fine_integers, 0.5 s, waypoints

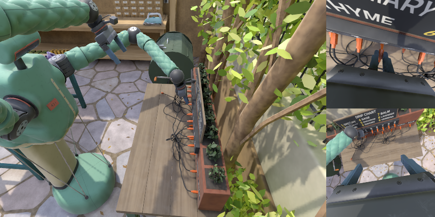R 555 35 1381, 50 0 -87, 1 -100 0, 110. L 894 225 960, 37 0 -93, 0 -100 0, 13. Base. Camera 817 -717 1761, -7 73 -68, 100 8 -1
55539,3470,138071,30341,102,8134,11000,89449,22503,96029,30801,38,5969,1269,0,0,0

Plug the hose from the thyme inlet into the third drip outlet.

55406,3490,138124,30352,98,8140,11000,91396,22526,96108,30856,26,5762,30,7,5,3
